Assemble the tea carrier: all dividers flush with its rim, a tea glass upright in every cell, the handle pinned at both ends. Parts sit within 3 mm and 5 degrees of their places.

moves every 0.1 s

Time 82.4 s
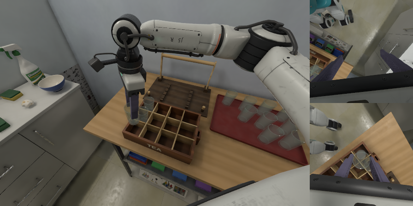C545 R483587325491600496462500592054e564525320 L406549270500600500404500471128e386488198 E483546

R501536501e503513501
R501539501
R500537500
R500533499
R500525500
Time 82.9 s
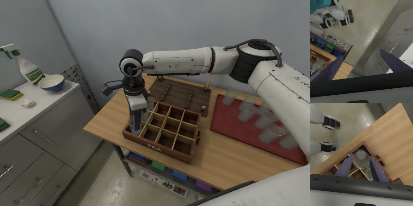C545 R483606326491600496462500592054e564533321 L406549270500600500404500471128e386488198 E483546

R499517500500500500512
R500508500
R500502500
hold
hold
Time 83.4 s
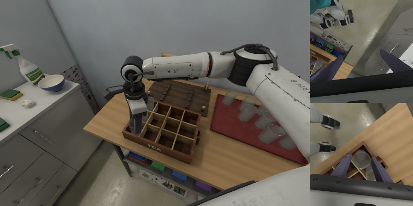C545 R483610326491600496462500592066e564536321 L406549270500600500404500471128e386488198 E483546

hold
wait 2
R500487500
R503474501500501500503
R517472507500506500500
R532478512499511499500
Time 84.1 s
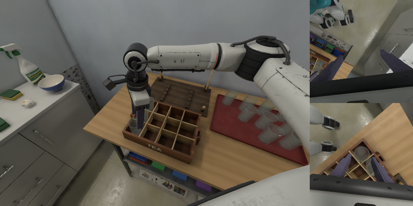C545 R488600328491600497468500595069e567532321 L406549270500600500404500471128e386488198 E483546

R543487517499515499500
R547496519499517499500
R549499520499517498500
R549499519500517498500
R549500519500518499500
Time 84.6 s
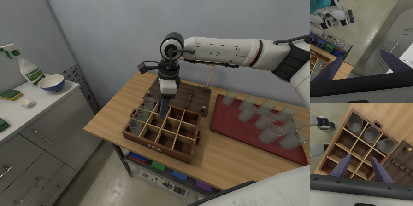C545 R514598338492600499499501600069e589530316 L406549270500600500404500471128e386488198 E483546

R549500520499518499500
R549500520499517498500e531497485
R549499519499517498500e529496484
R549499519500518498500
R549500519500518498500
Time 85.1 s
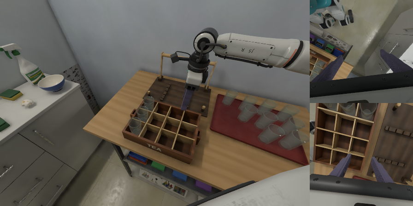C545 R541597348494600500532502595069e606530308 L406549270500600500404500471128e386488198 E483546

R549500520499517498500
R549500520499517498500
R549499519500518498500
R549499519500518499500
R549500520500517499500
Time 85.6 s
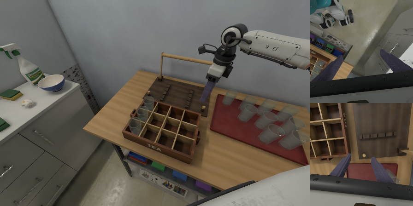C545 R568597359495600500562503578069e616531300 L406549270500600500404500471128e386488198 E483546

R549500519500517498500e508496492
R549499519500517498500
R548499519500518498500
R549500519500518498500
R548500519500517498500
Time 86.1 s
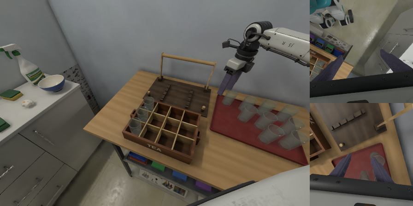C545 R595597369498600500584501554069e619530297 L406550270500600500404500471128e386488198 E483546

R543500517500515499500
R535501514500512499500
R523506510500508499500
R512511506500505499500
R505509502
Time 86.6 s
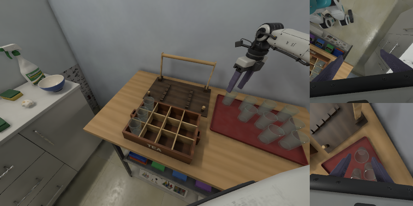C545 R609600375499600499592501539069e616532300 L406549270500600500404500471128e386488198 E483546

hold
R500500500
hold
R500502500
R500511500
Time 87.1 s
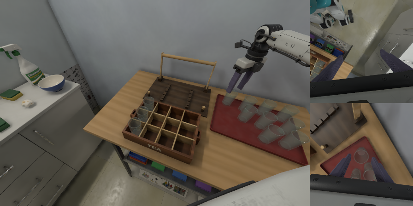C545 R609601375499600500592501538069e616532300 L406549270500600500404500471128e386488198 E483546

R500521500500500499500
R500524500
R499521500
R500512500
R500504500
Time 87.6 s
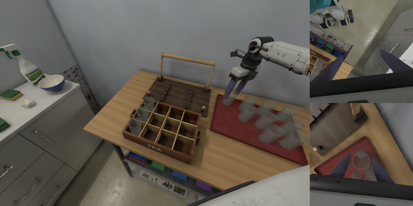C545 R609611375500600500592500538069e615535301 L406549270500600500404500471128e386488198 E483546

hold
R500500500501500500481
R500500500
R500500500500500500500
hold
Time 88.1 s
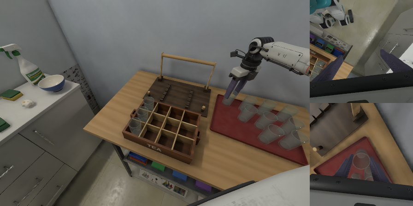C545 R609611375500600500592500538054e616535300 L406549270500600500404500471128e386488198 E483546

hold
hold
R500497500500500500495
R500487500
R500473500
R500460500
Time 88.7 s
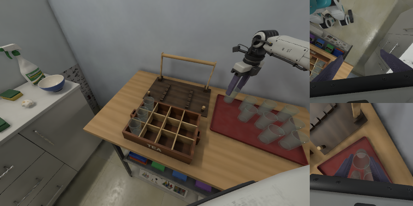C545 R609603375500600500592500538054e616534300 L406549270500600500404500471128e386488198 E483546

R498451499
R491451497500498500500
R481457495500495500500
R467473492499492500500e497487501
R455489490499490500500
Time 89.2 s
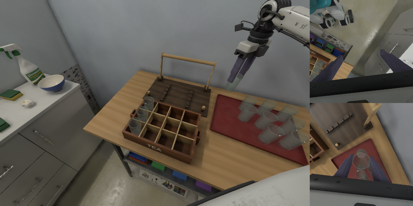C545 R598582372500600500589499546054e616526300 L406549270500600500404500471128e386488198 E483546

R450498488500488500500
R449500488500488501500
R450501488500488501500
R449502488499488500500
R448502487499488500500
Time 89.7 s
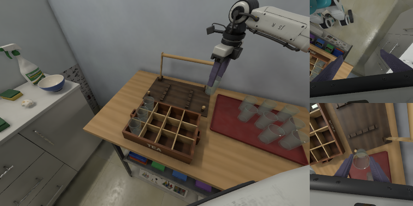C545 R570583366501600500576499565054e612525303 L406549270500600500404500471128e386488198 E483546

R449501487500488501500
R450500488500488501500
R450501488500488500500
R449501488500488500500e476495514
R449501488500488501500e474495514
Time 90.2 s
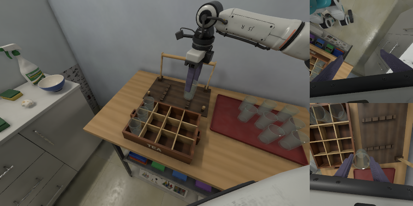C545 R545583359501600501561499580054e601524310 L406549270500600500404500471128e386488198 E483546

R449500488500488501500e471496514
R450501488500488500500
R454501489500489500500
R460501490500491500500
R469500492500493501500
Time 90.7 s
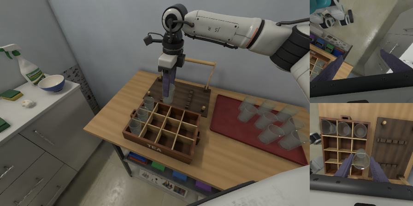C545 R518584353501600500541499591054e585523317 L406550270500600500404500471128e386488198 E483546

R479500495500495501500
R490500498
R497500499500499500500
hold
hold
hold
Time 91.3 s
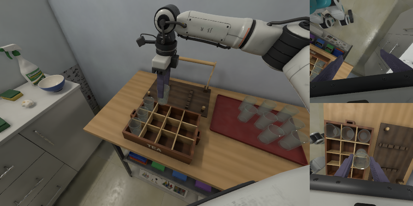C545 R514585352500600500538500593054e580524318 L406550270500600500404500471128e386488198 E483546

R500511501
R500525501
R500536501
R500539501
R501537500
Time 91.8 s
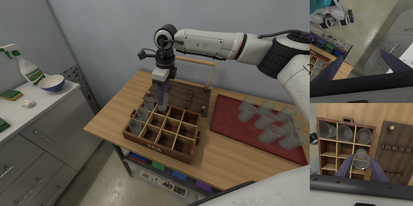C545 R514599352500600500538500593054e581530319 L406550270500600500404500471128e386488198 E483546

R500532500501500501500
R500524500
R500517500500500500512
R500508500
hold
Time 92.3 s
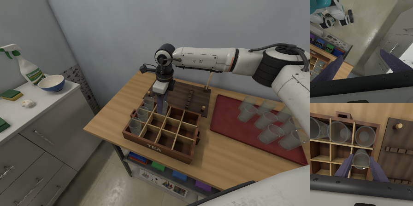C545 R514610352500600501538500593054e581535319 L406550270500600500404500471128e386488198 E483546

hold
hold
R500500500
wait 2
R501487500
R504473499500501500500
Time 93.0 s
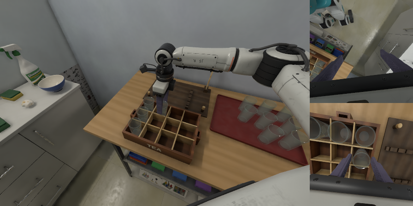C545 R514610352500600501538500593066e581535319 L406550270500600500404500471128e386488198 E483546

R519471499500504500500
R536478497500507500500e532487490
R548487497500510500500
R553495497499512500500
R554499497499512500500
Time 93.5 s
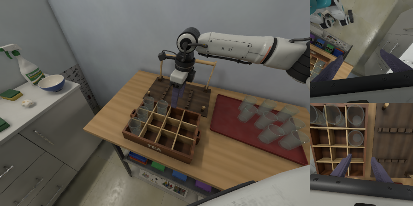C545 R533598351500600501551499586066e598529312 L406549270500600500404500471128e386488198 E483546

R553500497500511500500
R554499497500512499500
R554499497499512499500
R554499497499511500500
R554499496499511500500
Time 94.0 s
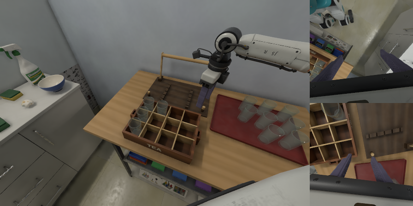C545 R560598350500600501567500574066e618531298 L406549270500600500404500471128e386488198 E483546

R554499496500512500500
R553499497500512499500
R554499497500512499500
R554499497499512499500
R554499497499511500500
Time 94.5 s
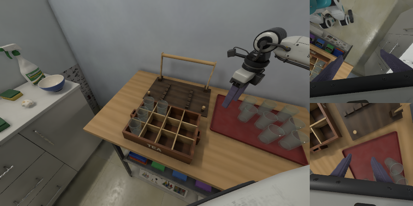C545 R593597347500600500583500555066e630532282 L406549270500600500404500471128e386488198 E483546

R553499497500511500500
R550499497500511499500
R544500498500510499500
R530506499500506499500
R516512499500503499500
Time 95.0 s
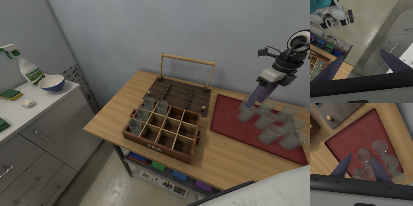C545 R617597346500600500592500539066e635533273 L406549270500600500404500471128e386488198 E483546

R506509500
R501503500
hold
hold
R500512500
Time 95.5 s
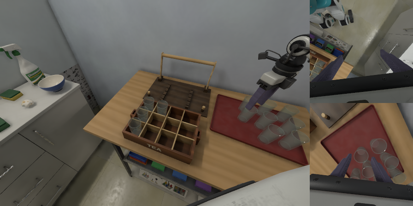C545 R618600346500600500592500539066e635533273 L406549270500600500404500471128e386488198 E483546

R499523500
R499526500
R499521500
R500512500
hold
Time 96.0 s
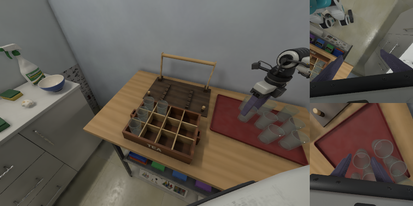C545 R618611346500600500592500539066e635534273 L406549270500600500404500471128e386488198 E483546

hold
R500500500500500501483
hold
hold
hold
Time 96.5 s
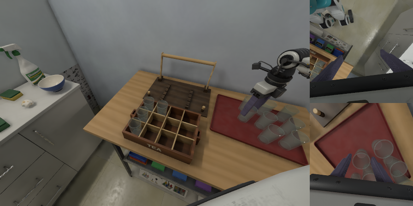C545 R618611346499600500592501539066e635534273 L406549270500600500404500471128e386488198 E483546

hold
hold
R500497500
R500486500
R500473500
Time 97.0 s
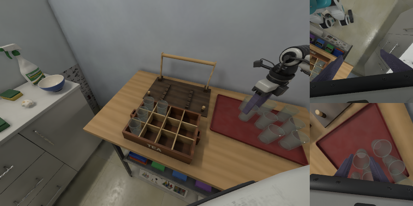C545 R618607346499600500592501539054e635534273 L406549270500600500404500471128e386488198 E483546

R500460500
R498451500
R490451499
R479458497
R465474496
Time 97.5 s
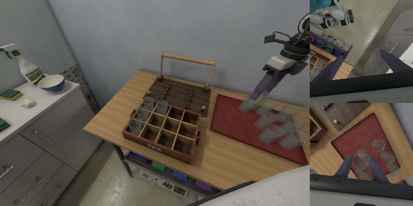C545 R612583345500600500592500538054e634532274 L406549270500600500404500471128e386488198 E483546

R454489496e494494512 Le500500501
R448498496500500500500e493493514
R447499496
R448502495
R447501495
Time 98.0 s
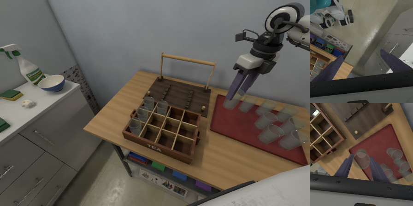C545 R584583343500600500592500538054e630530283 L406550270500600500404500471128e385488198 E483546

R447501495
R448501495
R448501495e478493526
R447501495e476492526
R448500495e473493526
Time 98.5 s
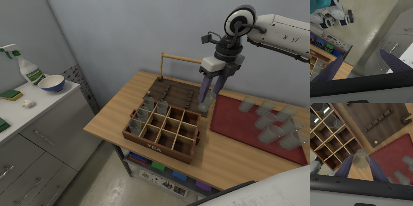C545 R555583340500600500592500538054e619527297 L406550270500600500404500471128e385488198 E483546

R448500495
R448500495
R447501495
R447501496
R448500496
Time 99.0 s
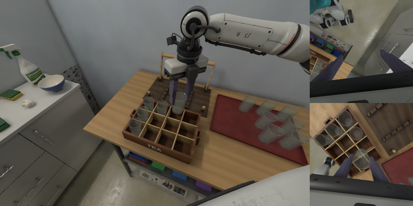C545 R529584338500600500592500538054e599524311 L406549270500600500404500471128e386488198 E483546

R451500495
R455501495e461494513
R465501497
R476500498
R488500499
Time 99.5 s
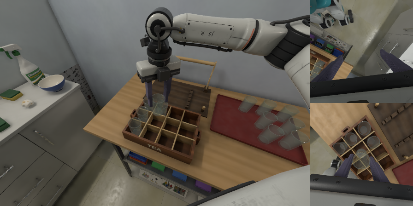C545 R508584336500600500592500538054e581522318 L406550270500600500404500471128e386488198 E483546

hold
hold
hold
hold
R500512500
R500525500
